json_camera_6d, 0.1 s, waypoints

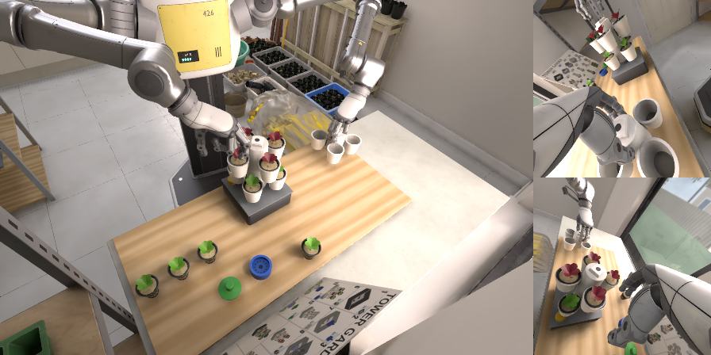R -107 -65 688, -3 64 77, 100 6 -1, 74, tips 11 5 134, 25 96 136, 7 96 136, -11 43 71. L 258 -164 1028, -3 65 76, 58 -61 54, 55, tips 12 -13 134, 26 -85 136, 6 -85 136, -11 -44 64. Camera 795, 3 -65 -76
{"right": {"position": [-0.107, -0.065, 0.688], "rotation": [0.053, -0.764, 0.643, 0.998, 0.056, -0.015], "gripper": 0.074, "thumb": [0.011, 0.005, 0.134], "index": [0.025, 0.096, 0.136], "middle": [0.007, 0.096, 0.136], "ring": [-0.011, 0.043, 0.071]}, "left": {"position": [0.258, -0.164, 1.028], "rotation": [-0.816, -0.456, 0.356, 0.578, -0.613, 0.539], "gripper": 0.055, "thumb": [0.012, -0.013, 0.134], "index": [0.026, -0.085, 0.136], "middle": [0.006, -0.085, 0.136], "ring": [-0.011, -0.044, 0.064]}}

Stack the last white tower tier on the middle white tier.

{"right": {"position": [-0.133, 0.006, 0.662], "rotation": [0.246, -0.732, 0.635, 0.969, 0.208, -0.135], "gripper": 0.076, "thumb": [0.011, 0.005, 0.134], "index": [0.025, 0.096, 0.136], "middle": [0.007, 0.096, 0.136], "ring": [-0.011, 0.043, 0.070]}, "left": {"position": [0.252, -0.205, 0.970], "rotation": [-0.815, -0.459, 0.354, 0.579, -0.612, 0.539], "gripper": 0.041, "thumb": [0.013, -0.026, 0.132], "index": [0.025, -0.079, 0.135], "middle": [0.006, -0.078, 0.134], "ring": [-0.011, -0.045, 0.062]}}
